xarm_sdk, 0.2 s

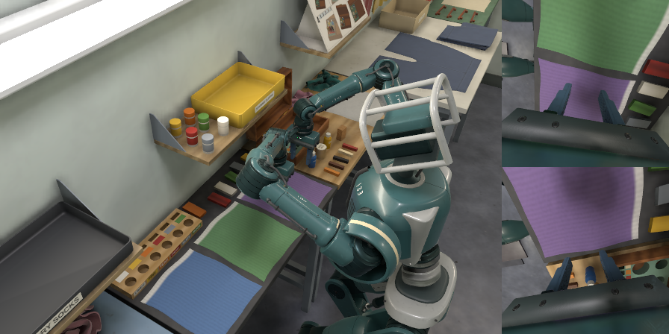R 422 -214 900, -1 0 -100, 100 0 -1, 51. L 421 -21 901, -1 1 -100, 100 0 -1, 51. Base. Camera -106 989 1958, 40 -65 -65, -85 -53 0
right.set_servo_cartesian([421.6, -213.7, 900.2, -179.6, 0.2, 89.8])
right.set_gripper_position(395)
left.set_servo_cartesian([420.6, -21.4, 900.8, -179.7, -0.4, 89.8])
left.set_gripper_position(393)
base.move(0.0, 0.0, 0.0)

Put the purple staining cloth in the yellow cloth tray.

right.set_servo_cartesian([424.7, -213.0, 866.2, -179.8, 0.1, 90.0])
left.set_servo_cartesian([423.2, -25.5, 866.8, -180.0, 0.0, 89.8])
base.move(-0.3, -0.1, 0.0)
